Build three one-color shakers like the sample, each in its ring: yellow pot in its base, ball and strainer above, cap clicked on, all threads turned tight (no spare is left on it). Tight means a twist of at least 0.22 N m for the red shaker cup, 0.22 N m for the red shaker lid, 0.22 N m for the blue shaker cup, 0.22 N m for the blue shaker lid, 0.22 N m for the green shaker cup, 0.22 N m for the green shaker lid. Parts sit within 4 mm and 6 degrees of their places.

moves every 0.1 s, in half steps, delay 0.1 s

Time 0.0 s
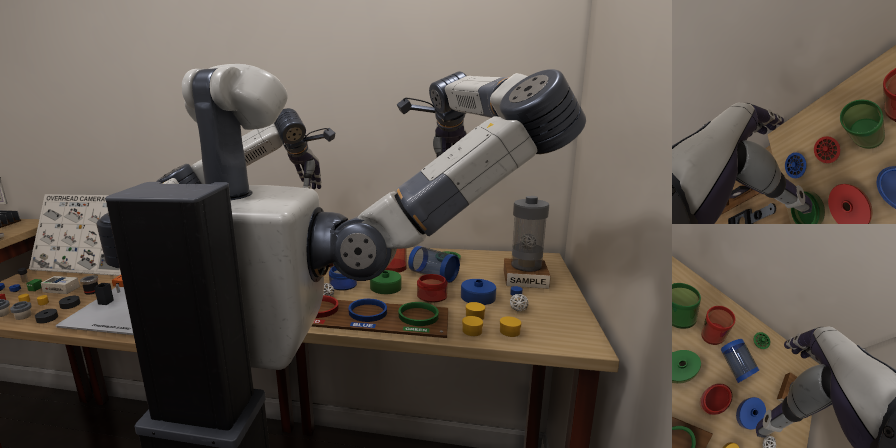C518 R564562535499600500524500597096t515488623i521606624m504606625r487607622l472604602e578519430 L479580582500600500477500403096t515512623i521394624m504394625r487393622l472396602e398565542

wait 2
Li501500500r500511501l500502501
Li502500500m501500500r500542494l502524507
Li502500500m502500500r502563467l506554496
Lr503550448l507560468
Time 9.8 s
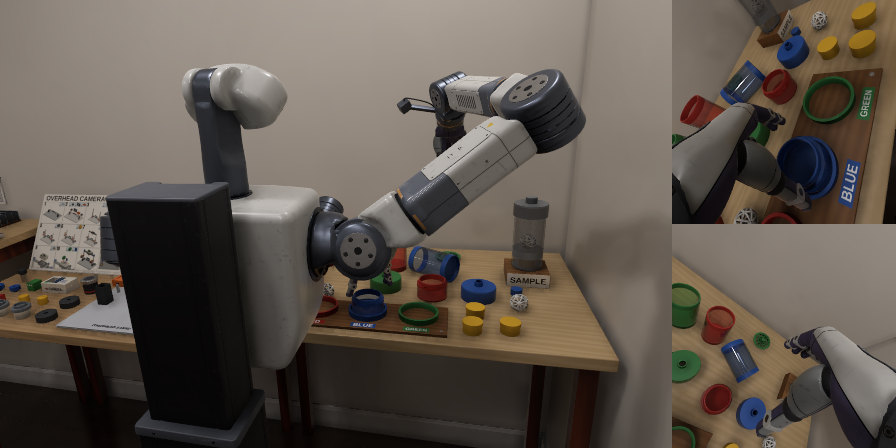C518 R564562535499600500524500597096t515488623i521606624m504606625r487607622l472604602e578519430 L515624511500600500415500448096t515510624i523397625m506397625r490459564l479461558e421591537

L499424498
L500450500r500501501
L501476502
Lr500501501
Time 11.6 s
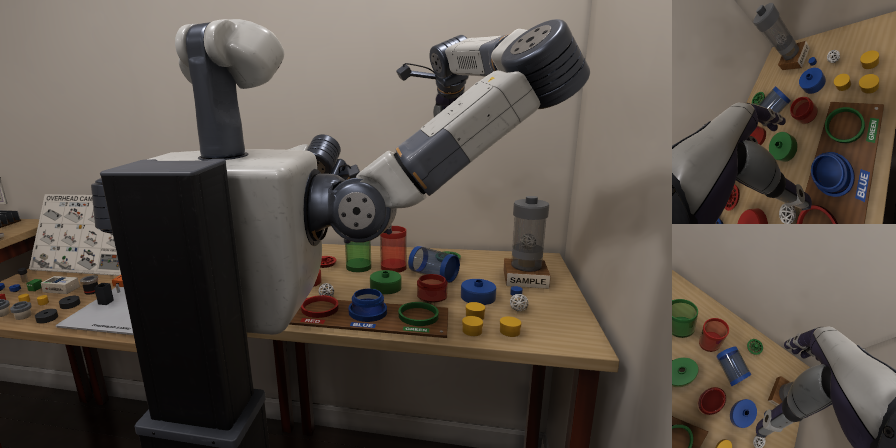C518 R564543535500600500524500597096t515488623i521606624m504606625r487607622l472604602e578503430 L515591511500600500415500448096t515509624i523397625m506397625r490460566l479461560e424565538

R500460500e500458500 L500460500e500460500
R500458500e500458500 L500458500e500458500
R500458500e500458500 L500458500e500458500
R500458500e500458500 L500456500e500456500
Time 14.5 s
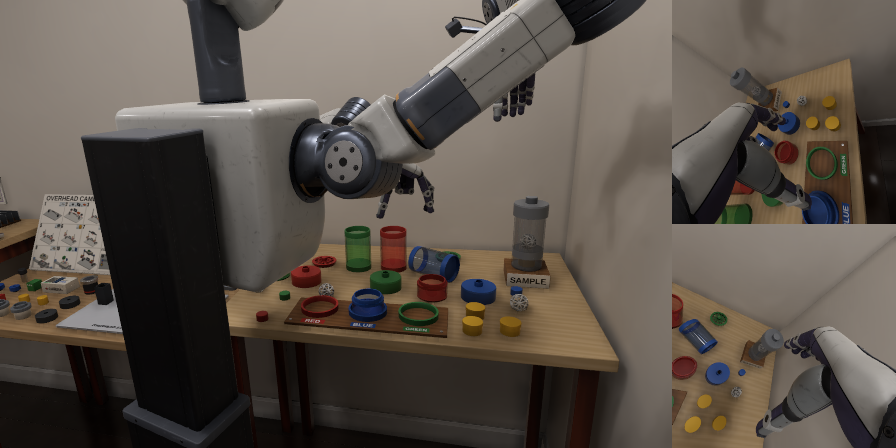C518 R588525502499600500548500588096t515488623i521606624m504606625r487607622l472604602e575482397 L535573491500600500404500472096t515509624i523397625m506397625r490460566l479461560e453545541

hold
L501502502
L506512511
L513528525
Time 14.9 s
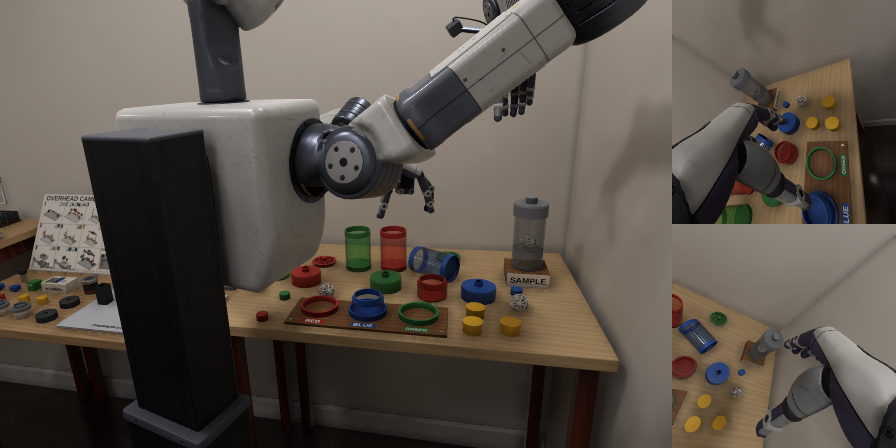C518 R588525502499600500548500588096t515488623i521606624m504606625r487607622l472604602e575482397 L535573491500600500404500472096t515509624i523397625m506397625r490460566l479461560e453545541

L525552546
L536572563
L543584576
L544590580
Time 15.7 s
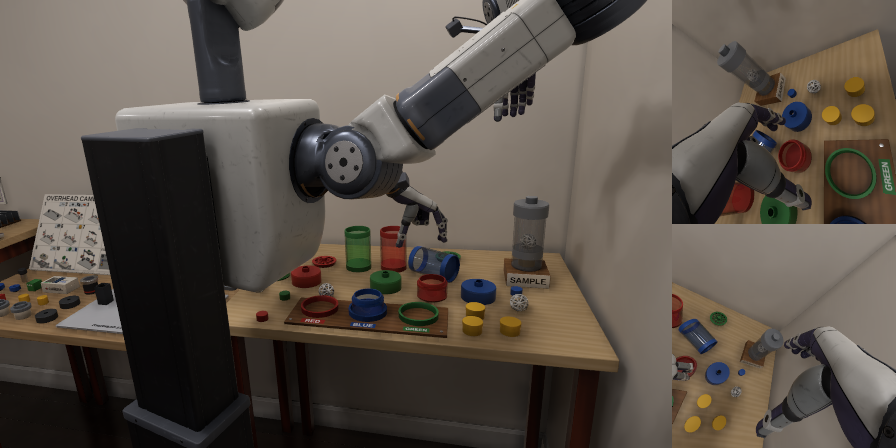C518 R588525501500600500548500588096t515488623i521606624m504606625r487607622l472604602e575482397 L549601516499600500404499472096t515509624i523397625m506397625r490460566l479461560e448558541

L541588572
L534580558
L522560537
L511538517
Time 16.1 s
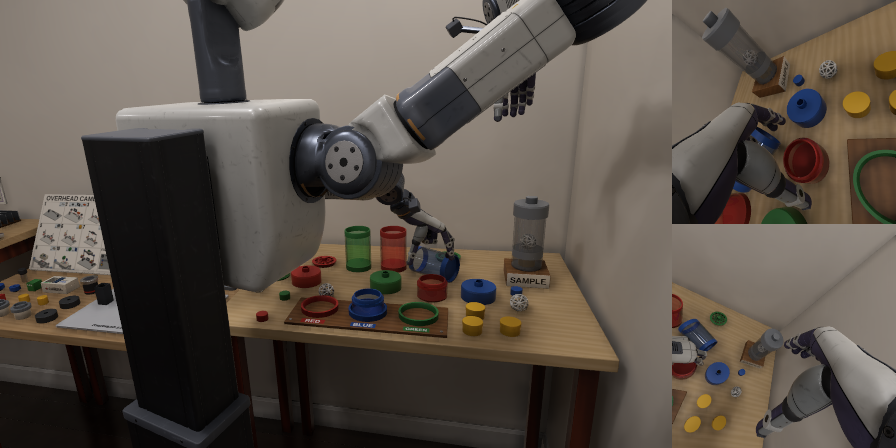C518 R588525502500600500548500588096t515488623i521606624m504606625r487607622l472604602e575482397 L557618530499600499404499472096t515509624i523397625m506397625r490460566l479461560e452564536

L505516507
L501506502
hold
hold
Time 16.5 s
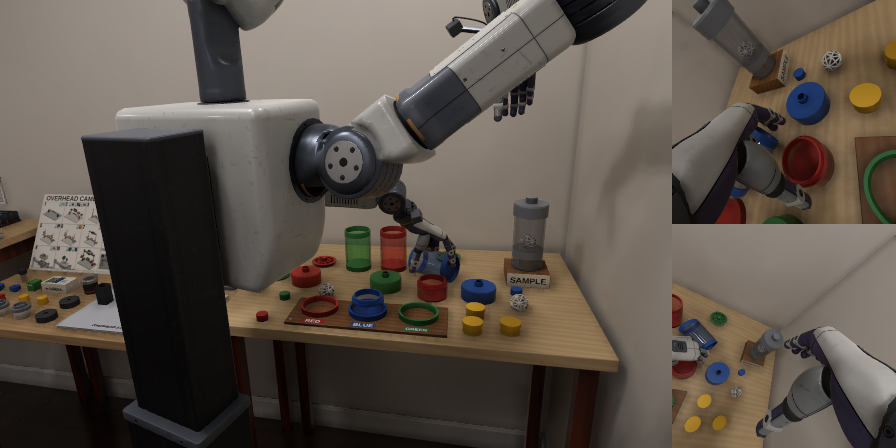C518 R588525501500600500548500588096t515488623i521606624m504606625r487607622l472604602e575482397 L558624533500600500404500472096t515509624i523397625m506397625r490460566l479461560e453566535

L502512499
L502528499
L500550500
L500562500e503522484
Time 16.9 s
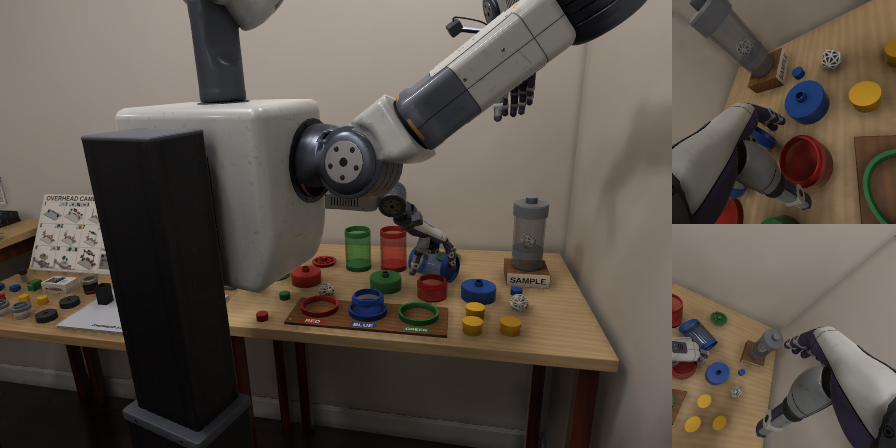C518 R588525501499600500548500588096t515488623i521606624m504606625r487607622l472604602e575482397 L558626533500600500404500472096t515509624i523397625m506397625r490460566l479461560e453567534

L500554500
L502536499
L500518500
hold
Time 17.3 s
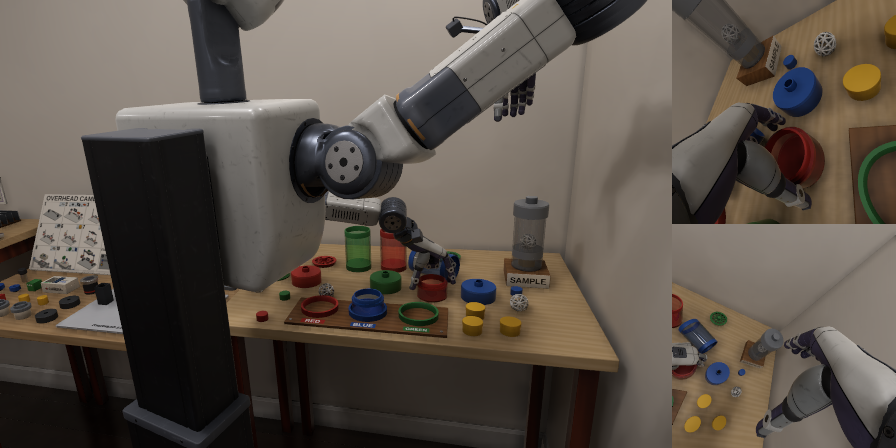C518 R588525502499600500548500588096t515488623i521606624m504606625r487607622l472604602e575482397 L558636533500600500404500472096t515509624i523397625m506397625r490460566l479461560e454571531

hold
L500500500
hold
Lt500494501i500507501m500505500
hold
Lt500495500i500505500m500505500
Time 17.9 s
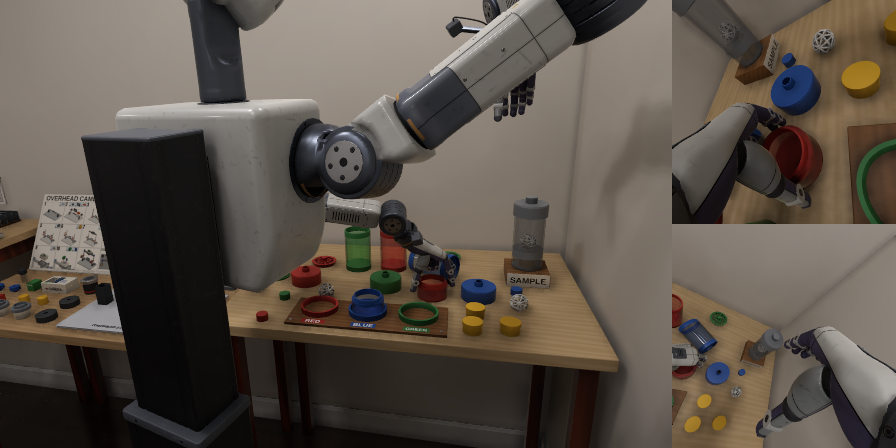C518 R588525501499600500548500588096t515488623i521606624m504606625r487607622l472604602e575482397 L558637533500600500404500472090t515506625i523401626m506400625r490460566l479461560e454572531

Lt500497500i500503500m500505500
Lt499497500i500503500m500505500
Lt499496500i500504500m500505500
Lm501505500
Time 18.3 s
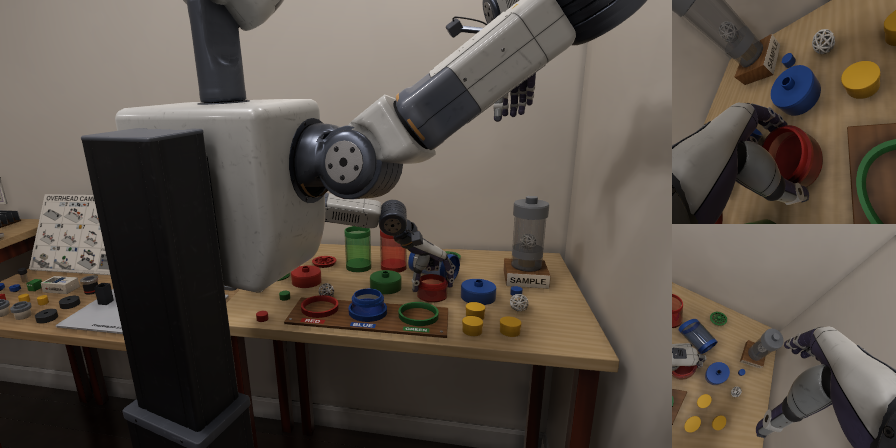C518 R588525501499600500548500588096t515488623i521606624m504606625r487607622l472604602e575482397 L558637533500600500404500472080t515501625i523406626m506406625r490460566l479461560e454572531

Lt500497500i500503500m501505500
Lt500502500i500504500m501500500
Lm500499500
Lt500495501i501500500m500502500
Lt501483500i500503500m499508499r500500498l500500498
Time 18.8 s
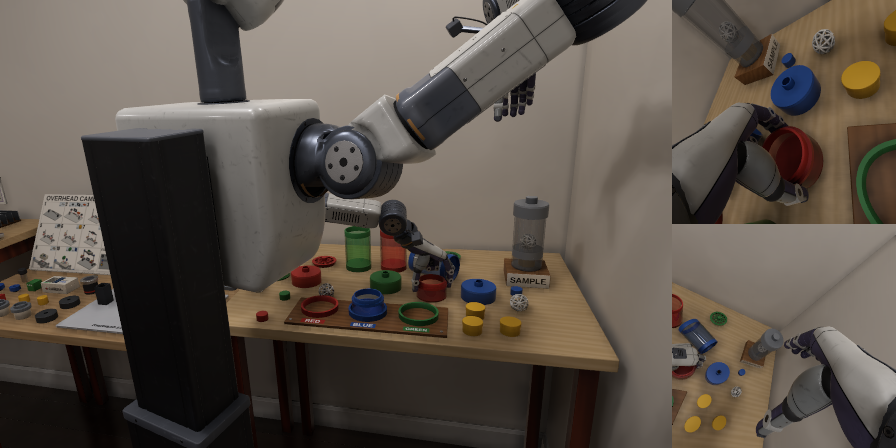C518 R588525501499600500548500588096t515488623i521606624m504606625r487607622l472604602e575482397 L558637533500600500404500472078t515502625i523410626m507408625r490460566l479461560e454572531

Lt502473499i499509500m499512498r500500497
Lt501473498i499513500m500514498l501500497
L498494501t501474498i499515500m500516498r500500497
L498482501r500500497l501500497
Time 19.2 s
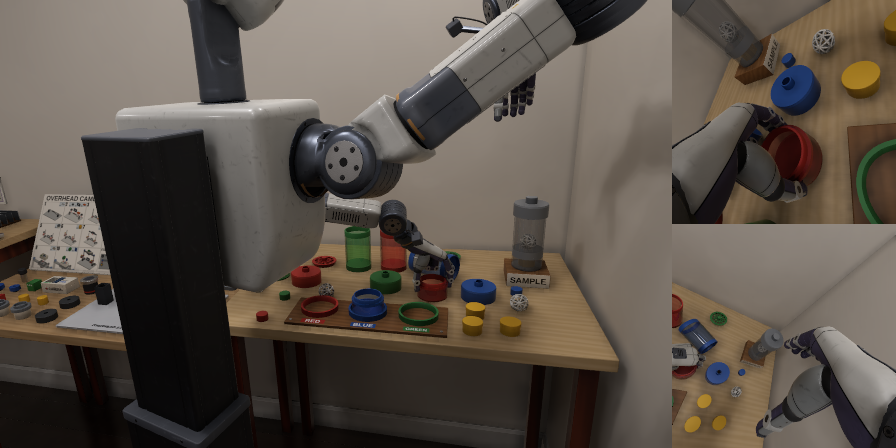C518 R588525501499600500548500588096t515488623i521606624m504606625r487607622l472604602e575482397 L558637533500600500404500472072t515497625i524410625m506409625r491460563l479461557e454572531

L487464499500504500500
L468446493500512500500t501473498i499513500r500500497l500500498
L440436488500520500500l500500498
L413434483500528500500r499500497l500500498e413468560
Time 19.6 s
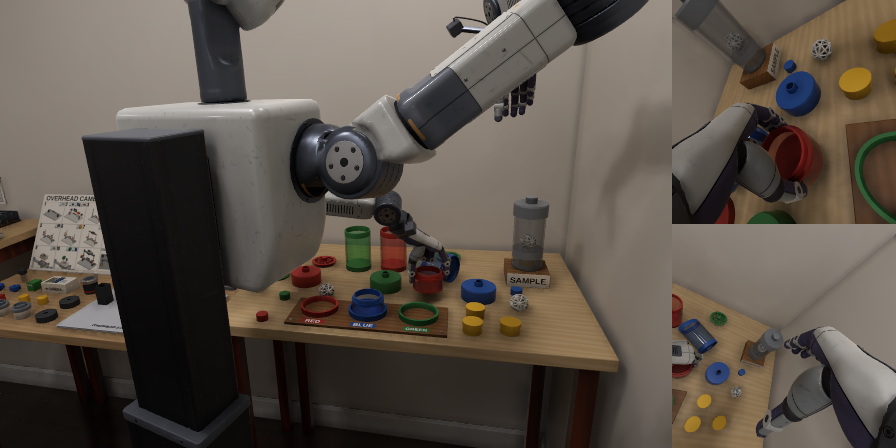C518 R588525501499600500548500588096t515488623i521606624m504606625r487607622l472604602e575482397 L554629532500600500403500477072t515497624i524410626m506410625r491460560l479461554e450570535

L392438480500534500500e396466560
L385448476498536501500r500499498l500499498e393468550
L380462476498536501500e390474538
L376478475499538503500e387478529
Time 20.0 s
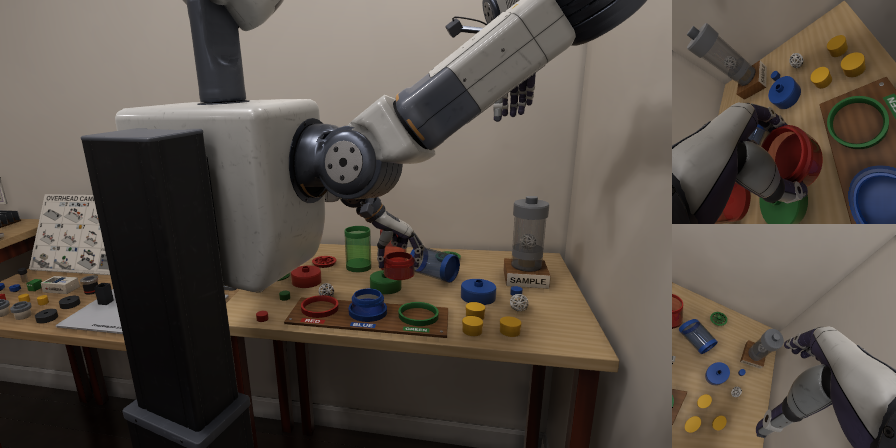C518 R588525502499600500548500588096t515488623i521606624m504606625r487607622l472604602e575482397 L533617528501600500400501500072t515497624i524410626m506410625r490460557l479460552e431564546

L373496474499538503500t500473499r499498499l500499499e387482518
L373510474498538501500e388486507
L373522474498536501500
L373534474498536501500
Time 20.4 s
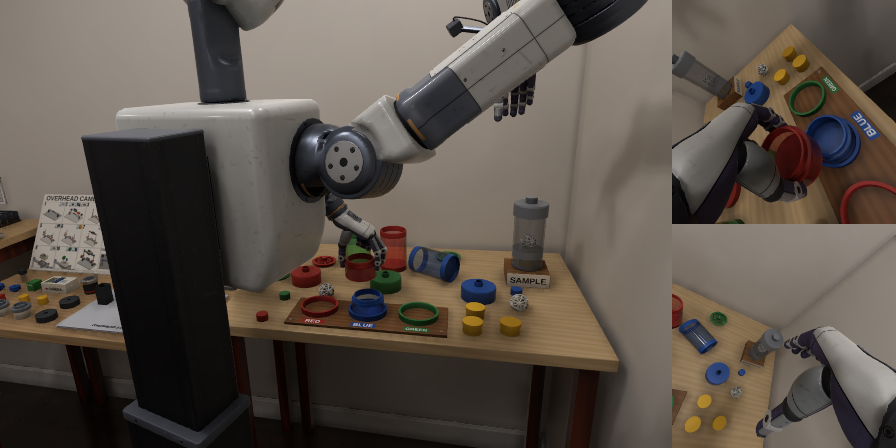C518 R588525501499600500548500588096t515488623i521606624m504606625r487607622l472604602e575482397 L508617523501600501403500525072t514498625i524410626m506410625r490458556l478459551e408560550

L385544476499534503500
L408546481498528501500
L435546486498520501500
L466538493500512500500
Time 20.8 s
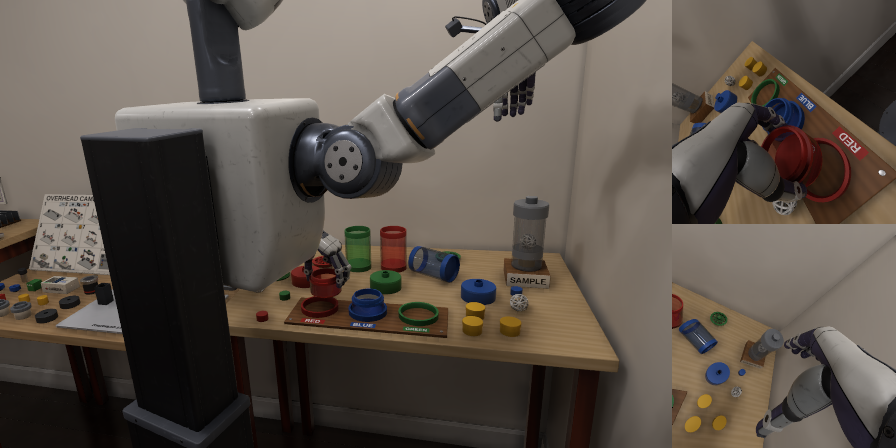C518 R588525501499600500548500588096t515488623i521606624m504606625r487607622l472604602e575482397 L486625519501600500411500545072t514498625i524410626m506410625r490458556l478459551e389559547

L489524498
hold
L500502500499500503500
hold
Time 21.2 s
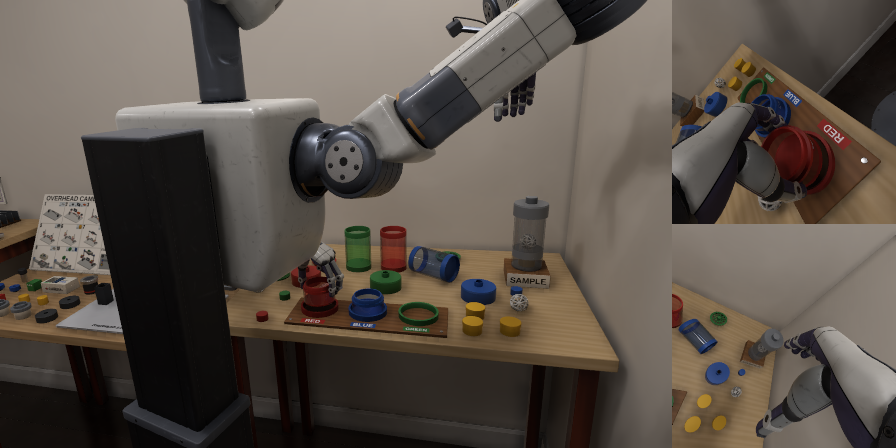C518 R588525502499600500548500588096t515488623i521606624m504606625r487607622l472604602e575482397 L484629518500600500412500548072t514498625i524410626m506410625r490458556l478459551e385561546

L500500500
L500502500
L500506500
L499512498
L499522498
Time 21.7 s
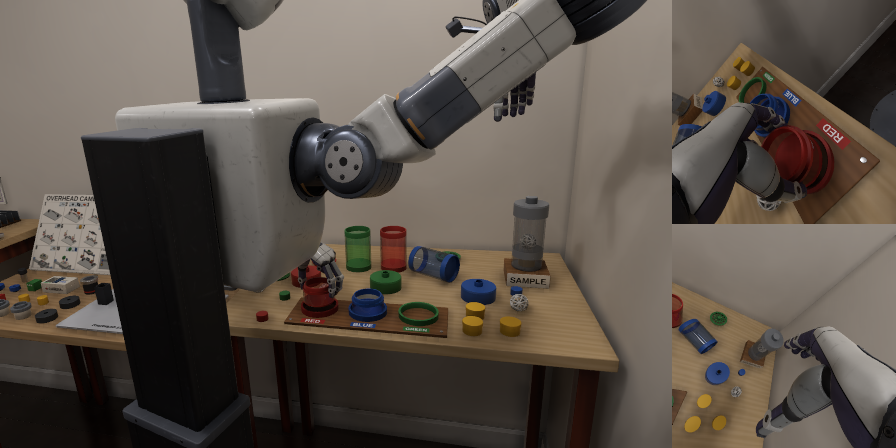C518 R588525501499600500548500588096t515488623i521606624m504606625r487607622l472604602e575482397 L483630518500600500412500548072t514498625i524410626m506410625r490458556l478459551e386561546

L499528498t502473498i498513500m501515498r500499500l500499500
L500524500
L500516500
hold
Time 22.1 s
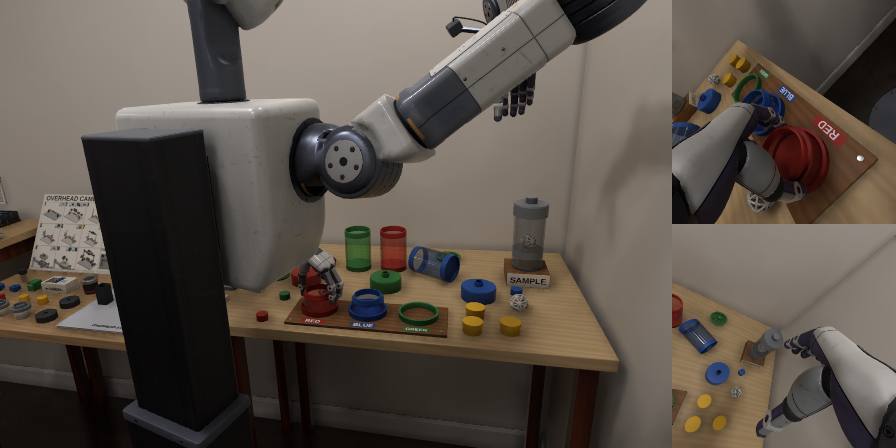C518 R588525501499600500548500588096t515488623i521606624m504606625r487607622l472604602e575482397 L483634518499600500412500548072t515498625i524410626m507410625r490457556l478458551e386563545

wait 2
Lt501486500i499507500m500507499
L500498500t500501500i500501500m500501500
Lt500502500i500498500m500498500
Lt500503500i500496500m500496500
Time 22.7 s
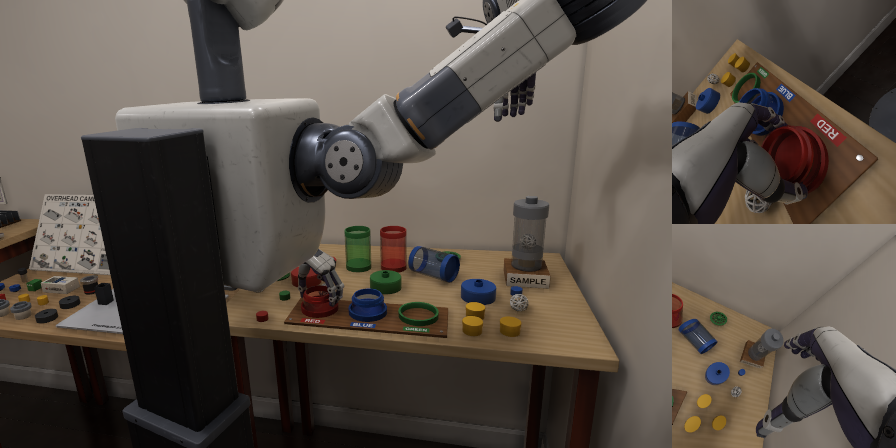C518 R588525501499600500548500588096t515488623i521606624m504606625r487607622l472604602e575482397 L483635518500600500412500548075t515500624i524410625m507409625r490457556l478458551e386564545

Lt500509500i500489500m500489500r500501502l500501501
L500498500t500510499i500489500m500488500r500500504l501502505
L500490500t500506499m500492500r500501503l500501503
L500476500r500503504l501502505
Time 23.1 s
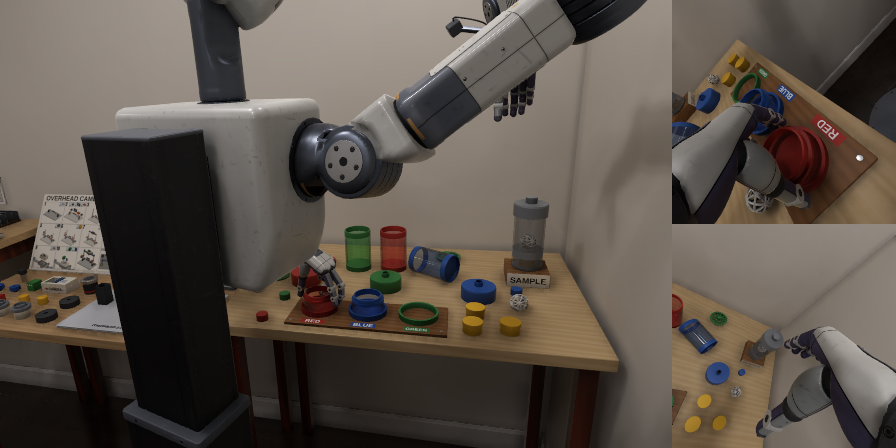C518 R588525501499600500548500588096t515488623i521606624m504606625r487607622l472604602e575482397 L483635518500600500412500548096t515509624i524398625m507397625r490458559l478459554e386564545

L498454505500494500500r500502504l501501504e488474507
L493436511500488500500r500502504e477466506
L482436532500478500500r500500502e464462500
L467448555500470500500r500500502l500500502
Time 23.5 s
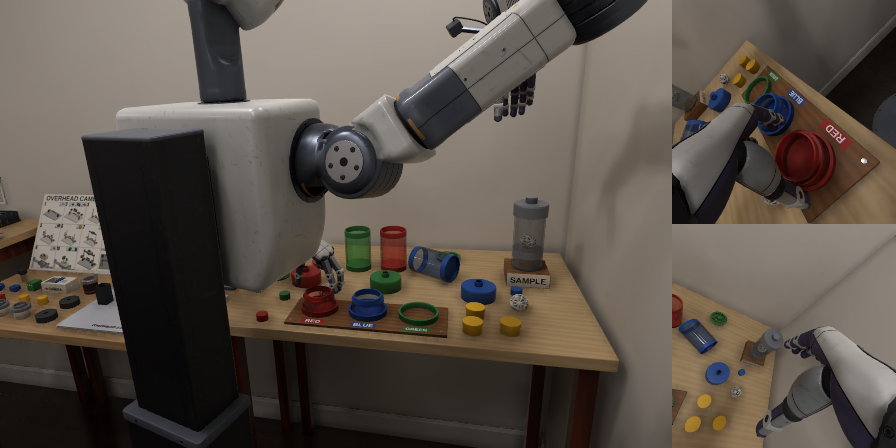C518 R588525501499600500548500588096t515488623i521606624m504606625r487607622l472604602e575482397 L482625519500600500410500543096t515510624i524397625m507396625r490460564l479461558e384559546

L453472581500466500500
L443490600500464500500r500500502
L438500608500462500500
L436500609500464500500
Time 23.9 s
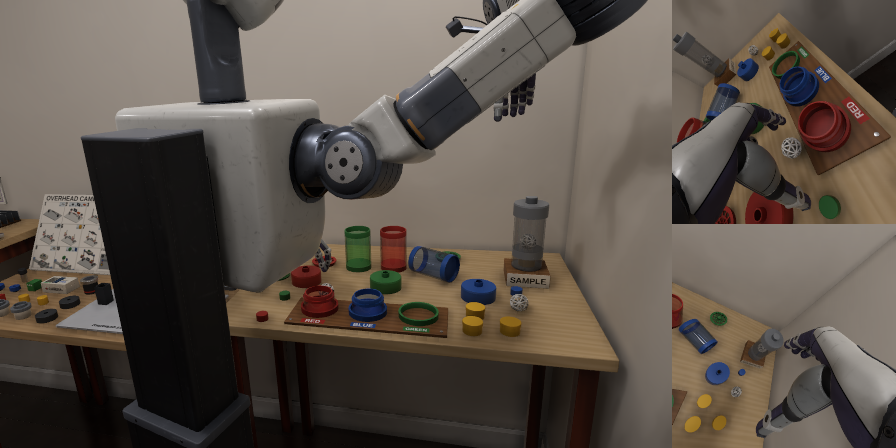C518 R588525501499600500548500588096t515488623i521606624m504606625r487607622l472604602e575482397 L473620536500600500402500520096t515510624i524397625m507396625r490460566l479461560e372553542

L437500606500464500500
L438500608500464500500
L438502608500462500500e468480482
L439502606502464499500
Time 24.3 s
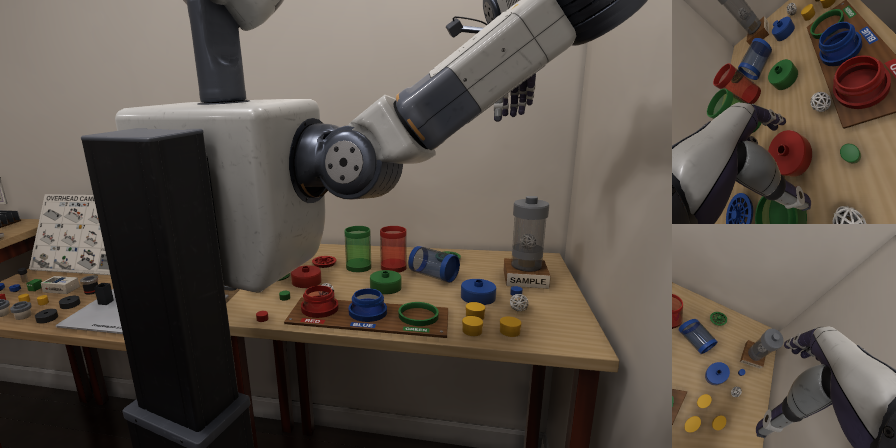C518 R588525501499600500548500588096t515488623i521606624m504606625r487607622l472604602e575482397 L460620558500600499400500495096t515510624i524397625m507396625r490460566l479461560e361549537

L447508592503468501500
L456514576501474502500
L472518546500484500500
L487516524500492500500
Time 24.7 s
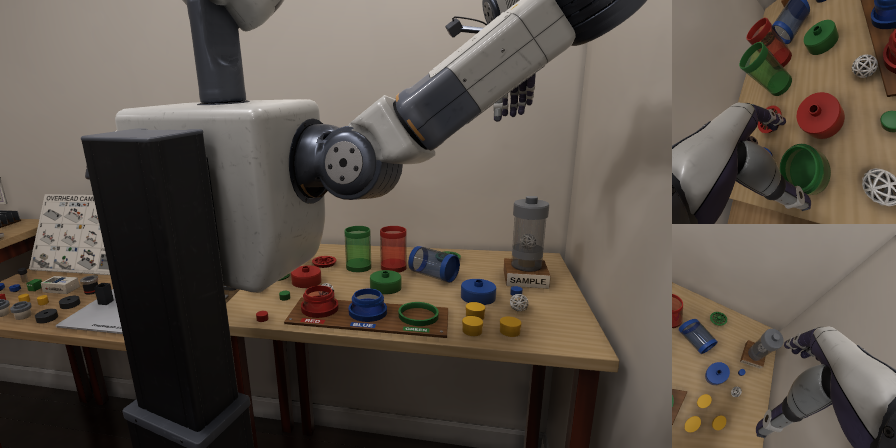C518 R588525501499600500548500588096t515488623i521606624m504606625r487607622l472604602e575482397 L449622576500600500403500474096t515510624i524397625m507396625r490460566l479461560e358547535

L498512505
L500506500
hold
hold
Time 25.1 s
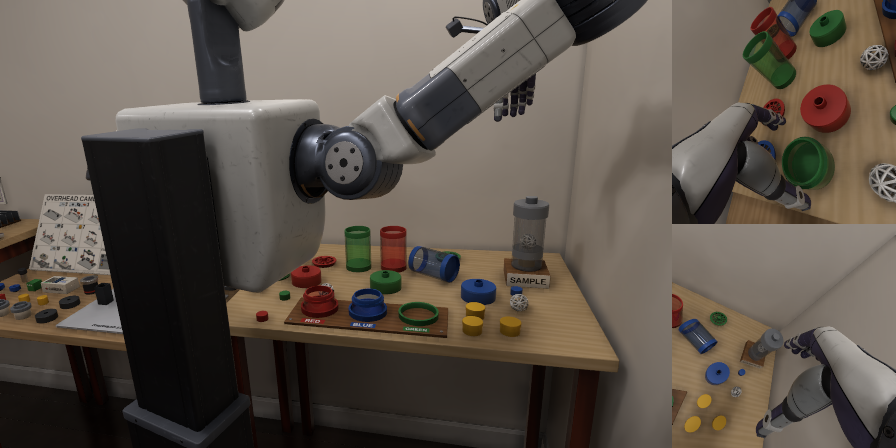C518 R588525501499600500548500588096t515488623i521606624m504606625r487607622l472604602e575482397 L449624577500600500404500472096t515510624i524397625m507396625r490460566l479461560e358548535

L500514500
L500530500
L500550500
L498560501
L498556501
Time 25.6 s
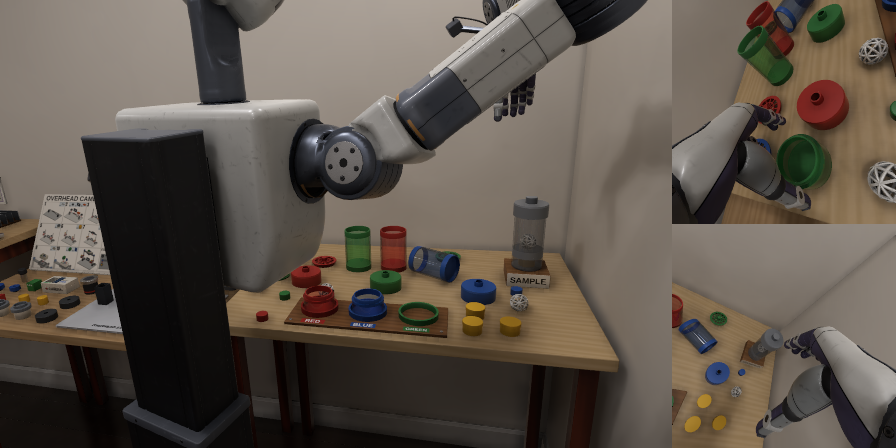C518 R588525501499600500548500588096t515488623i521606624m504606625r487607622l472604602e575482397 L449629577500600500404500472096t515510624i524397625m507396625r490460566l479461560e359550535

L500538500
L500518500
hold
hold
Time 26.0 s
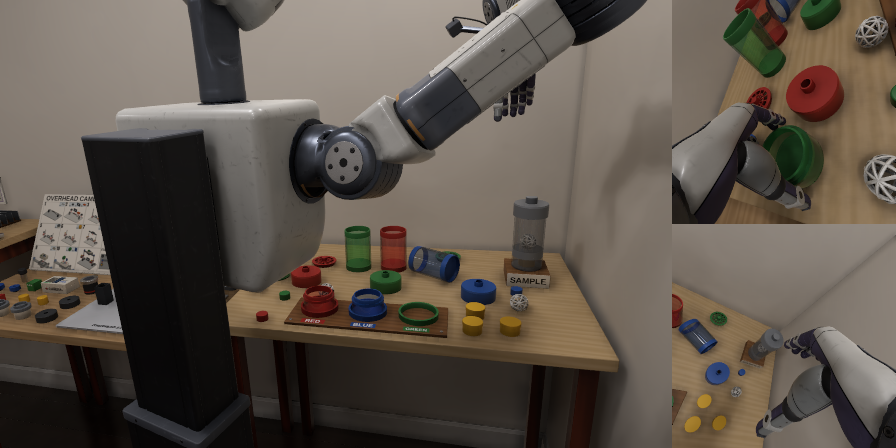C518 R588525502499600500548500588096t515488623i521606624m504606625r487607622l472604602e575482397 L448637577500600500404500472096t515510624i524397625m507396625r490460566l479461560e361554536

hold
Lt500492501i500504500m499505500
hold
Li500504500m500505500
Lt500496500i500504500m500505500
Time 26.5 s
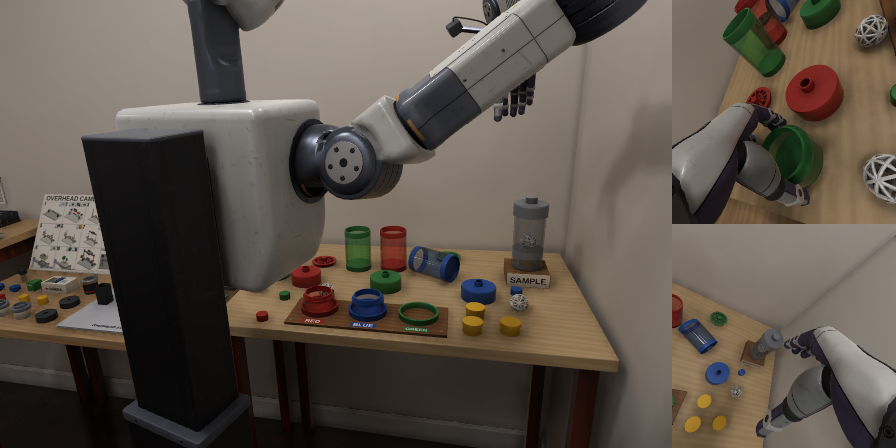C518 R588525502499600500548500588096t515488623i521606624m504606625r487607622l472604602e575482397 L448637577500600500404500472088t515503625i524401626m506400625r490460566l479461560e361554536

Lt500497500i500505500m500505500
Lt500496500i500504500m500505500
Lt500496500i500504500m500505500
Lt500496500i500504500m500505500
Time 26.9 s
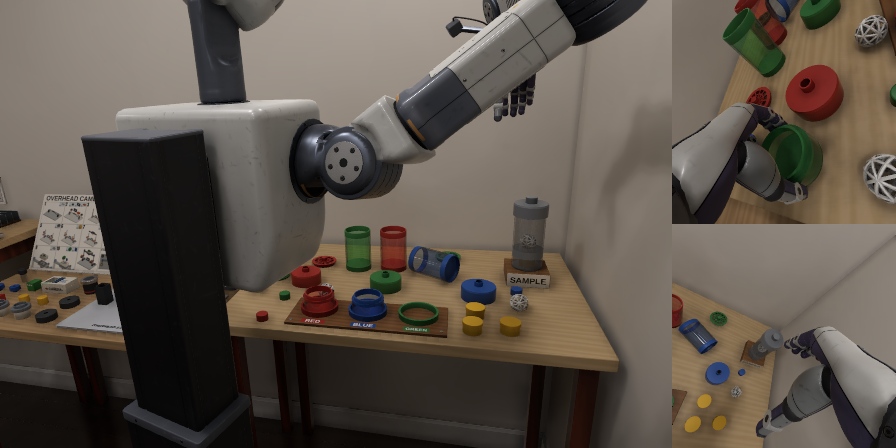C518 R588525501499600500548500588096t515488623i521606624m504606625r487607622l472604602e575482397 L448637577500600500404500472077t515499625i524407626m506407625r490460566l479461560e361554536

Lt500501500i500499500m500501500
Lt500490501i500503501m500504500r500499499l500500499
Lt501479500i499508501m500508500r500500497l500500497
Lt501472498i499513500m500513499l501500497
L502494499i499513500r500500497
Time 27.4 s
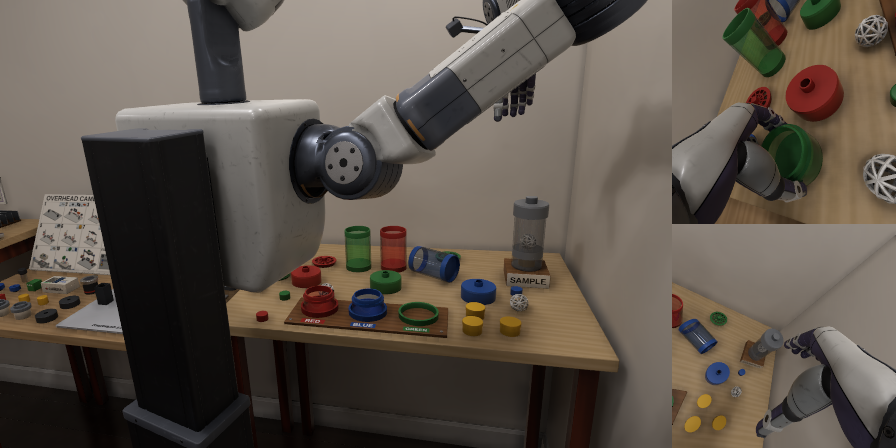C518 R588525501499600500548500588096t515488623i521606624m504606625r487607622l472604602e575482397 L448637577500600500404500472073t515496625i524408626m506408625r490460564l478461558e361554536

L502484499i499514500m500514498r500500497l501499498
L510466492r500500497l501500498e497480503
L525446480500502500500r500500497l500500498
L546434464500504500500i499513500r500500497l500500498
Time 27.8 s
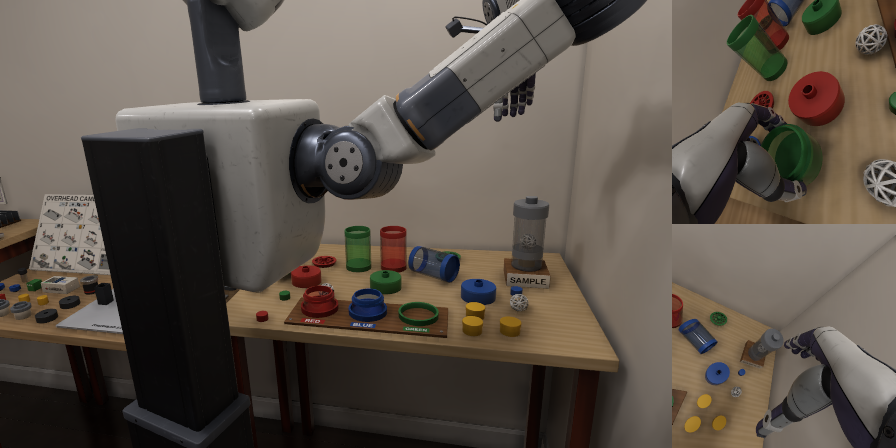C518 R588525502500600500548500588096t515488623i521606624m504606625r487607622l472604602e575482397 L450633576500600500404500472072t515496625i524409626m506408625r490460561l479460555e361552536

L568432447500506500500
L583432435500508500500m500513499r500499498l500499498
L588434433500508500500
L588436433500508500500
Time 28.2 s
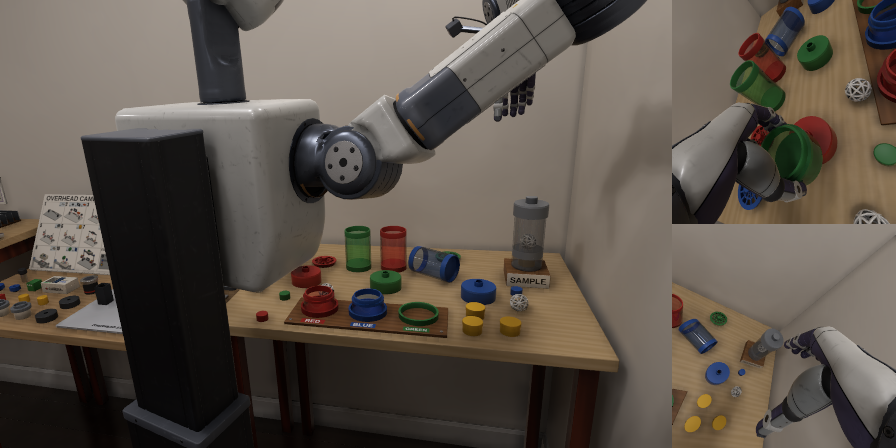C518 R588525501500600500548500588096t515488623i521606624m504606625r487607622l472604602e575482397 L464619565500600500403500477072t515496625i524409626m506409625r490460558l479460553e363549538

L590438431500508500500r500499499l500499499
L589448429500508500500e568498535
L593462428500506500500e579504535
L596478424500506500500r499499499l500500499e591512533
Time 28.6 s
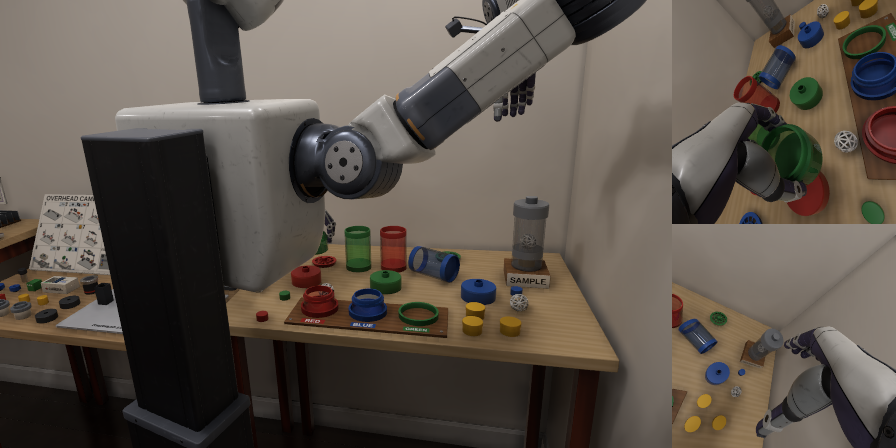C518 R588525501500600500548500588096t515488623i521606624m504606625r487607622l472604602e575482397 L482608551500600500402500482072t515496625i524409626m506409625r490459557l478458552e374549545

L599490423499508498500e600520527
L601500422499508498500e608520522
L603504422500508500500e616524515
L601514420500508500500e617532504
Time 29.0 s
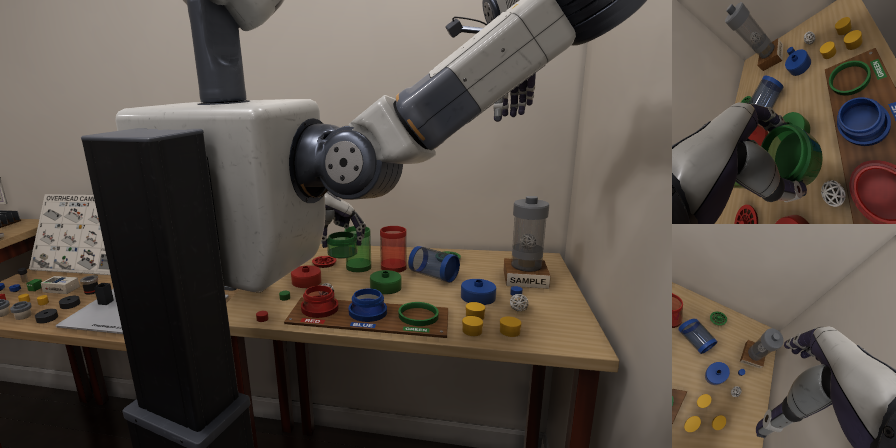C518 R588525502500600500548500588096t515488623i521606624m504606625r487607622l472604602e575482397 L502606536500600500401500487072t515496625i524409626m506409625r490458556l478459551e394552550

L597526422500508500500e615536494
L596540424499508498500e612538485
L595546427499506498500e608538475
L591552428500506500500
